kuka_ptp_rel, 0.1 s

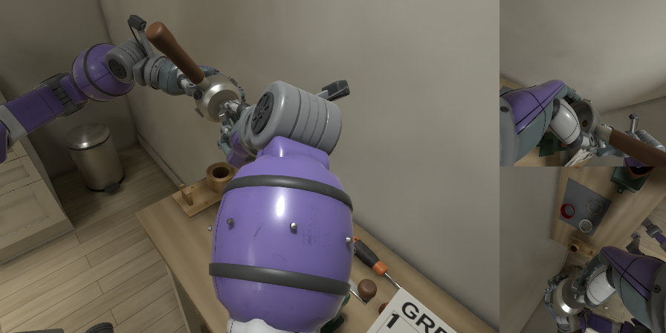R joints 126 43 -66 94 125 -72 146, 520 -6 367, 1 100 0, 2 0 -100, 9, tips 15 32 124, 23 55 125, 7 57 126, -10 40 65. L joints 98 58 -44 121 85 -36 110, 519 49 377, 0 -100 3, -96 1 29, 64, tips 17 -11 124, 20 -89 125, 3 -90 125, -13 -85 121. Torso joints 345. Base. Camera 346 -409 646, 34 67 -66, 89 -46 -1

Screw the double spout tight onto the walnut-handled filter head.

R: PTP_REL {A1 0.18, A2 -0.65, A3 -0.12, A4 -1.29, A5 1.24, A6 -1.41, A7 1.33}
R: GRIP(0.0)
R: SET_thumb({thumb_x 0.1, thumb_y 2.1, thumb_z -1.2})
R: SET_index({index_x -0.3, index_y -0.9, index_z -0.9})
R: SET_middle({middle_x -0.2, middle_y -1.3, middle_z -0.9})
R: SET_ring({ring_x 0.0, ring_y 0.0, ring_z -1.5})
L: PTP_REL {A1 -0.53, A2 0.14, A3 0.14, A4 0.13, A5 -0.37, A6 0.95, A7 -0.95}
L: GRIP(49.1)
L: SET_ring({ring_x -1.0, ring_y 0.1, ring_z -0.3})
